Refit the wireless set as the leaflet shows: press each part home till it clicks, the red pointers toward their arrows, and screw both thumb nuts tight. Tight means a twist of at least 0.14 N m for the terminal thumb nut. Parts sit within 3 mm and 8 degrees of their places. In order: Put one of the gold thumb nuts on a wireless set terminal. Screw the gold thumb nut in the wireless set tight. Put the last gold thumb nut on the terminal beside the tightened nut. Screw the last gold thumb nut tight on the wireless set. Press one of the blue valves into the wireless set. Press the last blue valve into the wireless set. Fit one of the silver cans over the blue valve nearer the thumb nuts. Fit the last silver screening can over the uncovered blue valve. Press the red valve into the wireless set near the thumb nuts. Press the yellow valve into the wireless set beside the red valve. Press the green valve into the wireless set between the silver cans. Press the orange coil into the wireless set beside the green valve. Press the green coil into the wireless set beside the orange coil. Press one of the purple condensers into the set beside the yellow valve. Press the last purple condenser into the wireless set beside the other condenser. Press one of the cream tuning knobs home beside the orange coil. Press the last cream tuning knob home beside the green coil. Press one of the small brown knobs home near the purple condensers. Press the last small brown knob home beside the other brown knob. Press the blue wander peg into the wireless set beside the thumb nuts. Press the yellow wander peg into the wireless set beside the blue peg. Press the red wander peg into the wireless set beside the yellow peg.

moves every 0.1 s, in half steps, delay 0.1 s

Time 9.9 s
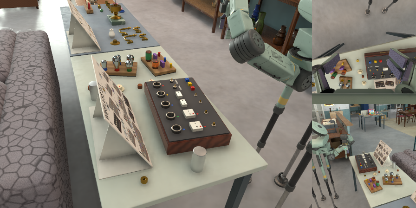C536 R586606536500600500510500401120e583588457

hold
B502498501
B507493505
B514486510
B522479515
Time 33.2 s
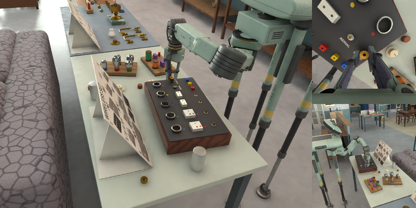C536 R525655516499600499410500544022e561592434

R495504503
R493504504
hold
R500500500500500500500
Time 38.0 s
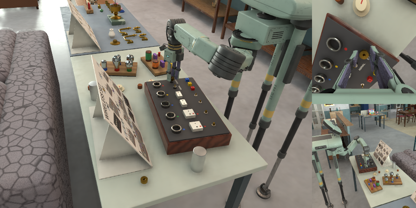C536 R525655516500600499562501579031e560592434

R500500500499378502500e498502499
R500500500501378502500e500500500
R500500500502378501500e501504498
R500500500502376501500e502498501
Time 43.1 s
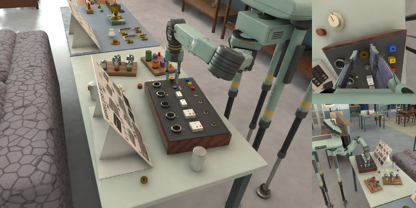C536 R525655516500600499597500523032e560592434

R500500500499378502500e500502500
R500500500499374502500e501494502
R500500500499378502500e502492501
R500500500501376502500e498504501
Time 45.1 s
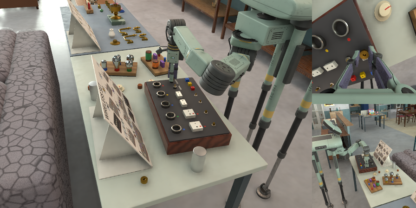C536 R525655516500600498542502591022e554606433

R499500502501626498500e498506499
R501500502501622498500e500500500
R502500501501624498500e502498501
R502500501499622498500e500498500
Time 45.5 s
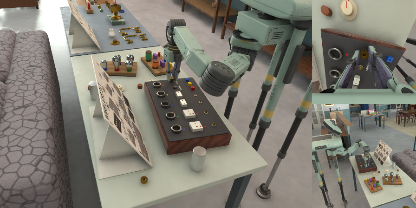C536 R525655516499600499594501534022e554607433

R502500501499622498500e497500503
R500500500499624498500e497500503
R500500500499624498500e500498500
R500500500499622498500e499496502
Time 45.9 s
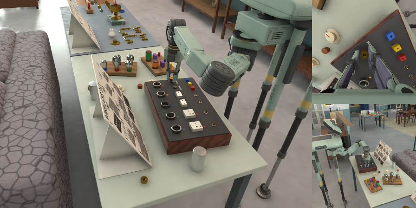C536 R525655516499600499579500439022e555607433

R500500500499624498500e499496502
R501500498497624497500e493508502
R501500498497622497500e495498503
R501500498499622498500e497498503
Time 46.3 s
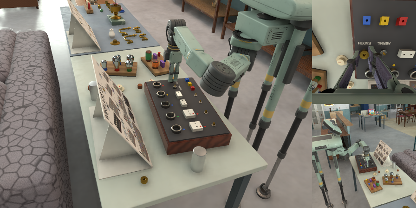C536 R525655516499600499513499401022e554608433

R500500500498616499515e502488501
R498500499498574499509
R498500499498522499500e502488499
R500500500500456500500
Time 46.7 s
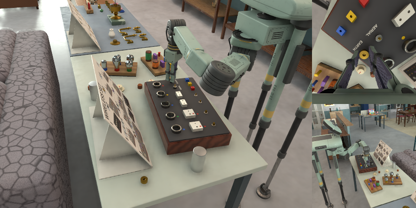C536 R525655516500600499441499419031e554606433

R502500501499406502500
R500500500501382502500
R500500500501376502500
R500500500502378501500e525442507
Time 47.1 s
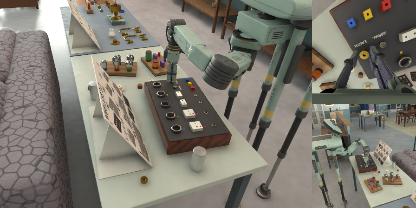C536 R525656516499600499503499400031e558597433

R500498500502378501500e513470506
R500498500501378502500e506488502
R500500500501378502500e501504498
R500502500500374500500e498504499
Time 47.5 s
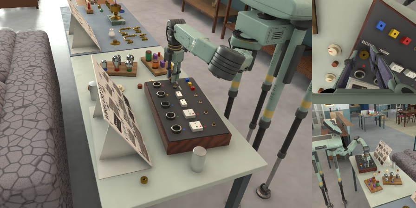C536 R525655516499600499579500439031e560592434

R500500500500376500500e498504499
R500500500499378502500e502494499
R500500500499376502500e502494499
R500500500501376502500e501504498
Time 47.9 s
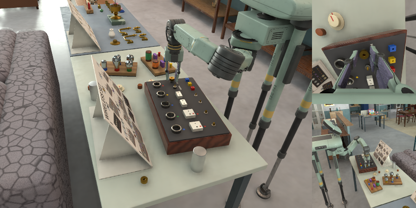C536 R525655516500600498599500512031e560592434

R500500500501376502500e505498497
R500500500499378502500e498504499
R500500500500376500500e498500501
R500500500502376501500e501504498
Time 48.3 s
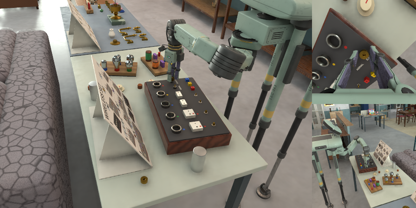C536 R525655516500600498543502590031e560592434

R500500500499376502500e499504498
R500500500499376502500e500498500
R500500500499378502500e500496500
R500500500501378502500e504492501
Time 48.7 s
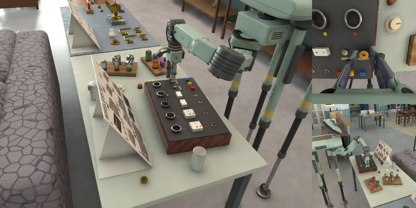C536 R525655516500600499467501594031e560592434

R500500500501386502480e498508499
R500500500500428500500e492516500
R500500500500472500500
hold
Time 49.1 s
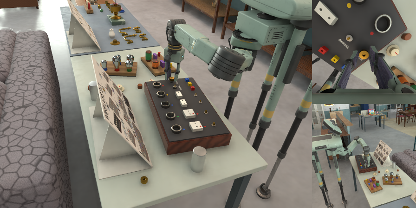C536 R525655516500600498411500545025e559594434

hold
hold
R498500501500500500500
hold
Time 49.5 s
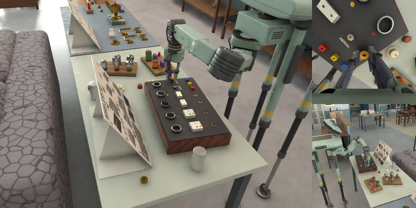C536 R525655516500600498410500544023e559594434

hold
R498500501500548500500
R498500501501594498500
R498500501501614498500e479554494
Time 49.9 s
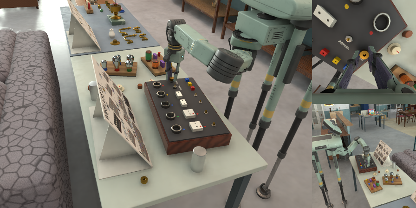C536 R525655516500600498422501562022e559595433

R498500501501618498500
R499500502501618498500
R499500502501618498500e489526501
R499500502500618500500e496512501
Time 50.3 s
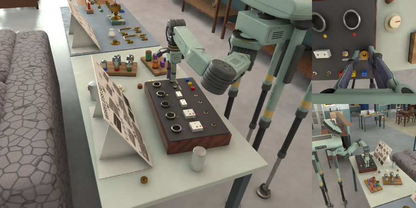C536 R525655516500600499493501600022e555605433

R499500502500618500500e495510503
R499500502499618498500e498498499
R499500502499618498500e498498499
R499500502499618498500e500492500
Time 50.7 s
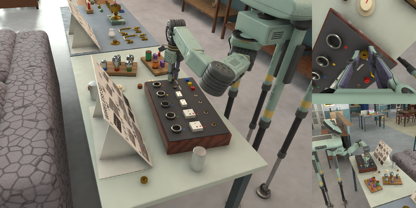C536 R525656516500600499577501564022e554607433

R502500501501618498500
R502500501501616498500e499500502
R502500501501616498500e500502500
R502500501499618498500e500496500
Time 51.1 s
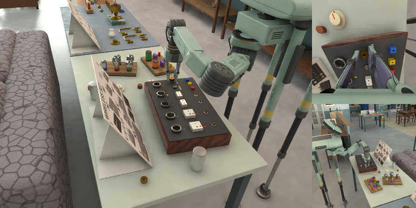C536 R525656516499600499599501485022e554607433

R500500500499616498500e498502501
R500500500499616498500e499494502
R500500500499616498500e501496498
R501500498499614498500e498502501
